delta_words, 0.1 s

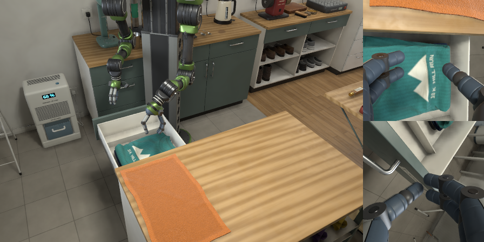R -399 1073 1528, -10 75 -65, -11 -66 -74, 1, tips 0 -9 146, 12 9 147, -12 10 147. L -124 999 1174, -6 89 -44, -90 -24 -35, 48, tips 0 33 146, 12 -32 147, -12 -32 147. Base. Camera 1901, 1 62 78, 100 -2 0

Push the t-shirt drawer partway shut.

R right 10 down 25 away 17 tipnear 1 ccw 3 close 1t500504500i500495500m500495500 L right 0 open 1t500500500i500500500m500500500 B500500500
